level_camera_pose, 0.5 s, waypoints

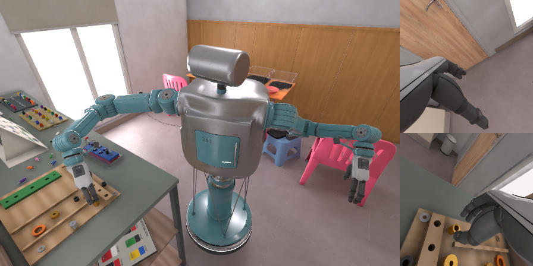R -418 611 494, 0 100 -1, 52 -1 -85, 34, tips 15 23 124, 24 71 125, 7 71 125. L 579 627 527, 0 100 0, 33 0 94, 96, tips 15 12 123, 21 -106 124, 4 -106 125. Base. Camera 676, -1 56 83, 100 1 0
R395653373500600499552499415034t500500500i500500500m500500500 L645657382500600500533500594096t500500500i500500500m500500500 B500500500

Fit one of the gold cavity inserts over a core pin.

R395660374501600499553499415034m500501500
